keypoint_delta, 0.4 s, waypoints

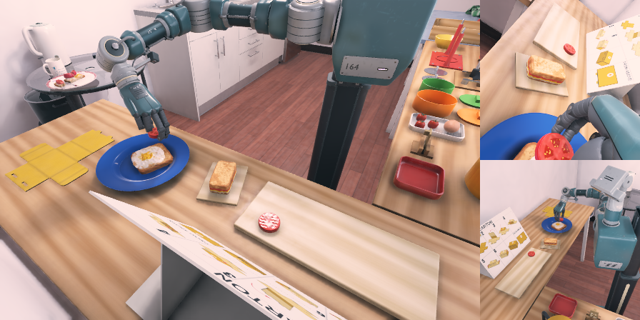R -243 393 601, 1 100 -2, 71 -2 -70, 41, tips 15 18 125, 24 74 125, 6 74 125, -9 41 65, -22 39 58. Base. Camera 498, -1 64 77, 100 2 0

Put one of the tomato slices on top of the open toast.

R481546507506499503487500498t500501499i500499500m500499500r500500500l500500500 B500500500
